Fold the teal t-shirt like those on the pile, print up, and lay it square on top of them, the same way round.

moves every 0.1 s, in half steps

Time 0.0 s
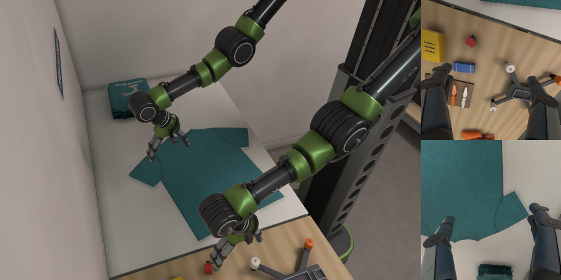C543 R469710459500600500413500450126t500425646i512574647m488574647e524624491 L524711363500600500587500550126t500575645i512426647m488426647e579624395

R503498503 L503498503
B499497500
B498488500
B497477500
R500498508 L500494508 B495466500
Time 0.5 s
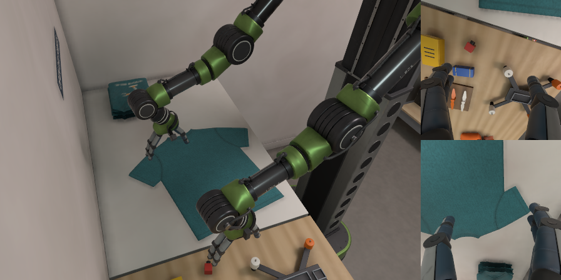C543 R467710464500600501413500450126t500425646i512574647m488574647e522624496 L522711368500600501587500550126t500575645i512426647m488426647e577624400

B493457500
B492449500
B491444500
B490440500
B490439500
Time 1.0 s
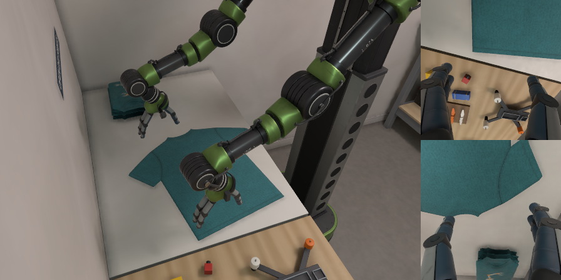C543 R455711494500600500413500450126t500425646i512574647m488574647e512624523 L511711398500600500587500550126t500575645i512426647m488426647e567624427

B491441500
B491444500
B492449500
B493457500
B495466500
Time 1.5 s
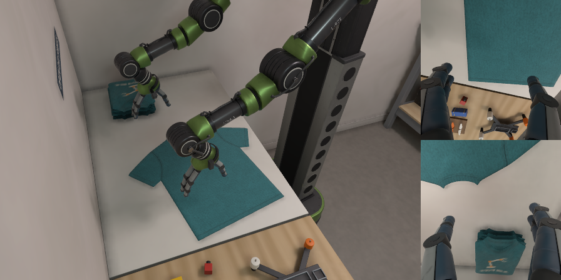C543 R445711521500600500413500450126t500425646i512574647m488574647e501624550 L500710425500600500587500550126t500575645i512426647m488426647e557624455

B496476500
B498487500
hold
hold
hold
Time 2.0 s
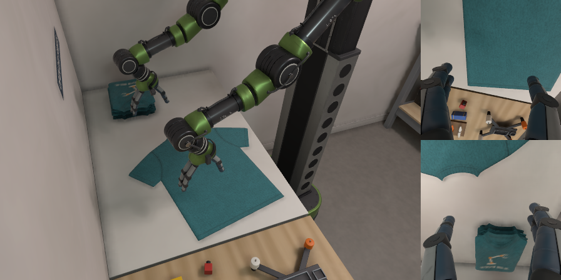C543 R444711524500600500413500450126t500425646i512574647m488574647e499624556 L499711429500600500587500550126t500575645i512426647m488426647e554624461

hold
hold
hold
R508498494498494502500t500502501i500498501m500498501 L504496499498498502500t500497501i500502501m500502501
R508498490t500506502i500495501m500495501 L506496493496494501500t500494503i500505502m500505502
